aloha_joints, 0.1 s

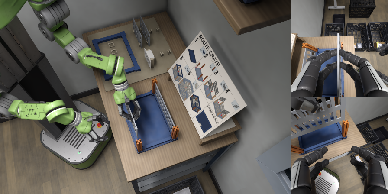R joints -15 -53 82 89 39 -99 107, 468 -56 204, 52 30 -80, 50 -87 0, 58, tips 18 -36 146, 18 37 147, -18 37 146, -18 -37 146. L joints -11 -27 91 58 49 -110 99, 559 47 260, 46 -33 -83, -65 -76 -6, 0, tips 19 5 146, 18 -10 146, -18 -7 147, -18 7 146. Torso joints 739. Base. Camera 852 -290 1268, -26 40 -88, 86 52 -2
[-0.186, -0.465, 1.588, 1.015, 0.862, -1.927, 1.729, 0.00, 0.019, 0.005, 0.146, 0.018, -0.010, 0.146, -0.018, -0.007, 0.147, -0.018, 0.007, 0.146, -0.257, -0.926, 1.425, 1.561, 0.685, -1.722, 1.863, 0.46, 0.018, -0.036, 0.146, 0.018, 0.037, 0.147, -0.018, 0.037, 0.146, -0.018, -0.037, 0.146, 0.739, 0.000, 0.000, 0.000]

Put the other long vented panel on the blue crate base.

[-0.197, -0.464, 1.574, 1.019, 0.848, -1.905, 1.723, 0.00, 0.019, -0.014, 0.136, 0.018, 0.016, 0.131, -0.018, 0.023, 0.128, -0.018, -0.021, 0.130, -0.256, -0.927, 1.425, 1.562, 0.686, -1.722, 1.862, 0.46, 0.018, -0.036, 0.146, 0.018, 0.037, 0.146, -0.018, 0.037, 0.146, -0.018, -0.037, 0.146, 0.739, 0.000, 0.000, 0.000]
